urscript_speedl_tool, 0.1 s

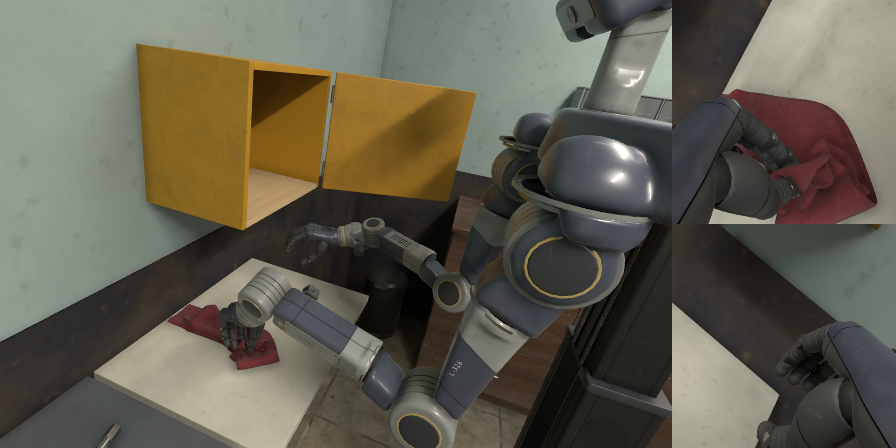R -46 517 978, -60 80 2, -80 -60 2, 44, tips 15 17 124, 21 76 125, 4 76 125, -13 77 121, -27 79 109. L -112 560 631, -1 100 1, 47 2 -88, 2, tips 14 -35 125, 21 -52 126, 6 -53 126, -13 -49 122, -28 -51 110. Base. Camera 1428, 5 38 92, 99 -14 0

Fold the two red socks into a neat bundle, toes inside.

speedl(in_tool([0.000, 0.000, 0.000, 0.00, 0.00, 0.00]), a=5) # right
rq_move(137) # right
set_thumb([0.000, 0.000, 0.000]) # right
set_index([0.000, 0.000, 0.000]) # right
set_middle([0.000, 0.000, 0.000]) # right
set_ring([0.000, 0.000, 0.000]) # right
set_little([0.000, 0.000, 0.000]) # right
speedl(in_tool([-0.004, -0.004, 0.003, 0.00, 0.00, -0.03]), a=5) # left
rq_move(168) # left
set_thumb([-0.010, 0.191, 0.033]) # left
set_index([-0.002, -0.126, 0.011]) # left
set_middle([0.002, -0.076, 0.000]) # left
set_ring([0.004, -0.066, -0.004]) # left
set_little([0.008, -0.085, -0.010]) # left
set_base([0.000, 0.000, 0.00])
